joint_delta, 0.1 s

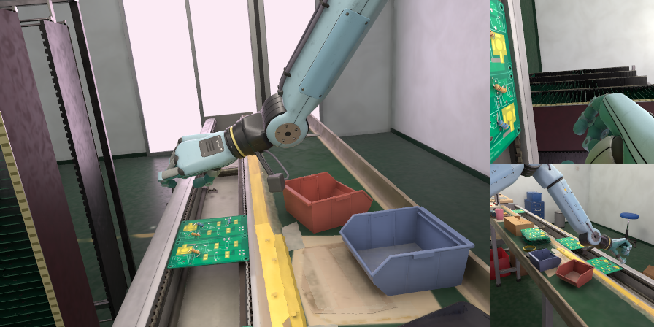R joints -64 57 -29 99 2 -38 -25, 831 434 65, 75 -4 -66, 26 93 25, 20, tips 16 22 107, 17 71 107, 6 44 74, -10 40 66, -22 39 60. Torso joints 565. Camera 272 809 302, 68 -67 -30, -72 -69 -10

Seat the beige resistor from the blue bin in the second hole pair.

R521504508490306456553501t500499500i500500500m500500500r500500500l500500500
